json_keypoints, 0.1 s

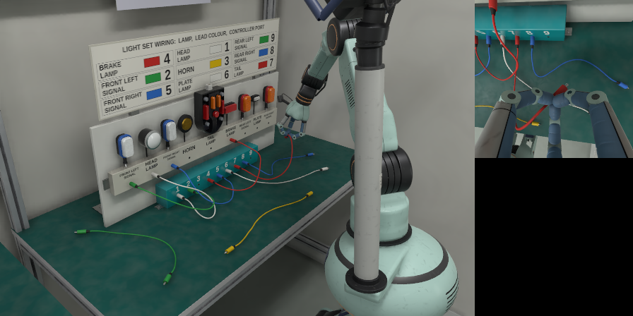R 428 -317 165, 30 10 -95, -47 -85 -24, 1, tips 0 -8 133, 5 4 129, -9 7 133. Base. Camera -292 937 774, 54 -71 -44, -79 -62 2
{"arm": {"points": [393.1, -329.4, 279.0, 433.5, -307.7, 167.6, 423.5, -325.9, 162.5], "thumb": [0.0, -8.5, 133.1], "index": [5.1, 3.8, 129.3], "middle": [-8.7, 7.0, 133.2]}, "base": [0.0, 0.0, 0.000]}

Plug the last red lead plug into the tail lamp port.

{"arm": {"points": [387.1, -299.1, 278.2, 440.2, -262.3, 176.6, 434.2, -279.8, 169.1], "thumb": [0.0, -1.6, 128.3], "index": [1.1, 0.7, 126.4], "middle": [-0.5, 0.3, 125.9]}}
